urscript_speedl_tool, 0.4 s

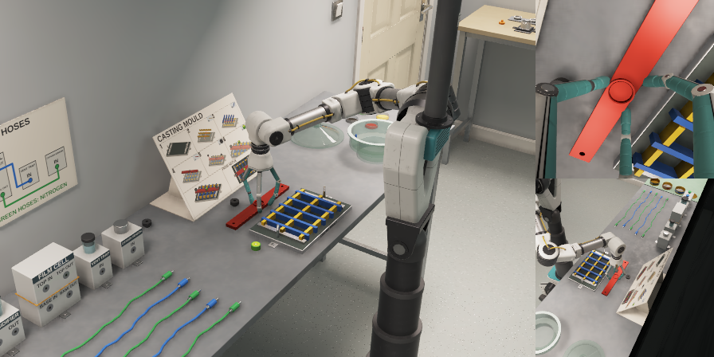R -20 1285 2025, 0 100 0, 82 0 -57, 50, tips 0 -29 201, 27 18 200, -27 18 200. Base. Camera 1298, 0 51 86, 100 0 0

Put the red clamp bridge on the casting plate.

speedl(in_tool([0.003, 0.051, -0.163, 0.00, 0.00, 0.00]), a=5)
rq_move(203)
set_thumb([0.000, 0.000, 0.000])
set_index([0.000, 0.000, 0.000])
set_middle([0.000, 0.000, 0.000])
set_base([0.000, 0.000, 0.000])
